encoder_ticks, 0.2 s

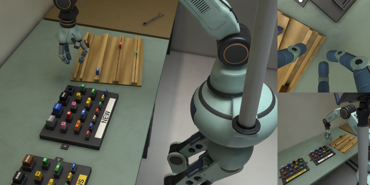R joints -3 33 83 0 55 -5, 559 35 104, 2 0 -100, 99 15 2, 28, tips 0 -40 147, 12 7 147, -11 6 147. Torso joints 273. Base. Camera 150 1034 864, 10 -75 -65, -98 -19 7
2009,2423,2991,2044,2677,1987,28,0,-40,147,12,7,147,-11,6,147,273,0,0,2048

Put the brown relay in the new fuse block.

2071,2429,2979,2057,2683,1880,28,0,-40,146,12,7,147,-12,6,147,273,0,0,2048
